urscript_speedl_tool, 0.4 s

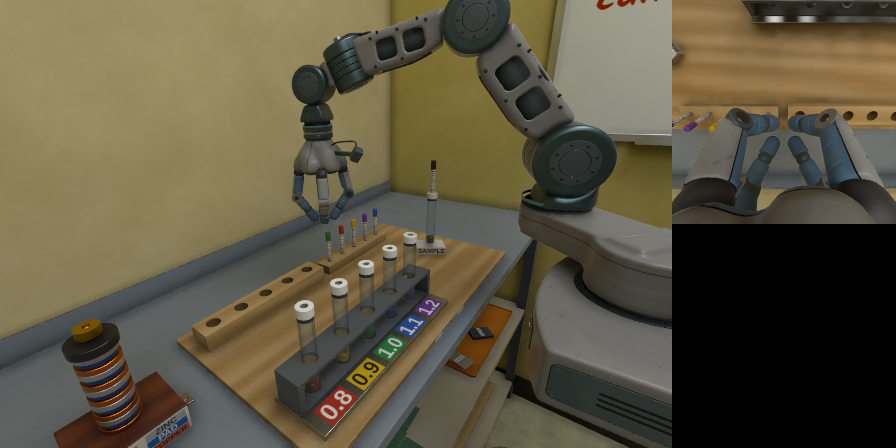R -40 246 703, 0 100 0, -100 0 -8, 23, tips 0 -21 157, 21 0 157, 0 21 157, -21 0 158. Base. Camera 424, -2 36 93, 100 6 0

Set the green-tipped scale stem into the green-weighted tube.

speedl(in_tool([-0.098, -0.013, 0.022, 0.00, 0.00, 0.00]), a=5)
rq_move(218)
set_thumb([0.000, 0.000, 0.000])
set_index([0.000, 0.000, 0.000])
set_middle([0.000, 0.000, 0.000])
set_ring([0.000, 0.000, 0.000])
set_base([0.000, 0.000, 0.000])
